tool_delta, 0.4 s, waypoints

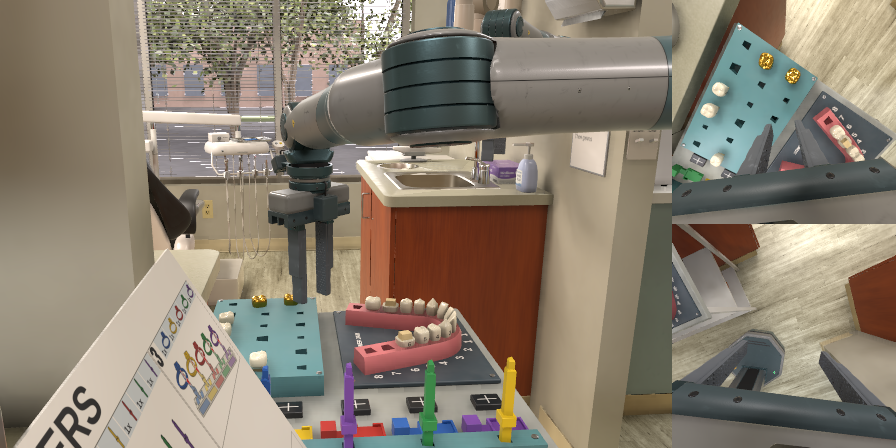R 345 146 1241, 0 100 0, 44 0 90, 128. L -38 320 848, 1 100 0, 71 -1 71, 40. Base. Camera 374, 0 24 97, 100 0 0

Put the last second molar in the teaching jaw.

R500500500 L538390500501500557500 B500500500
